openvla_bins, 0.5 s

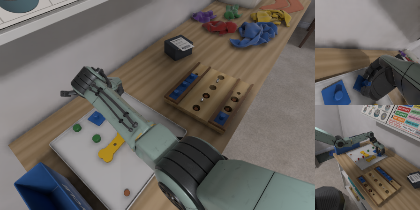R -192 -12 707, 3 63 78, 4 -78 63, 25, tips 19 34 149, 30 78 150, 9 78 150, -13 49 80. Base. Camera 573, -3 -63 -78

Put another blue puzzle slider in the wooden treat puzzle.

128 128 128 128 128 128 25 128 135 129 128 122 128 128 123 128 128 128 128 128 128 128
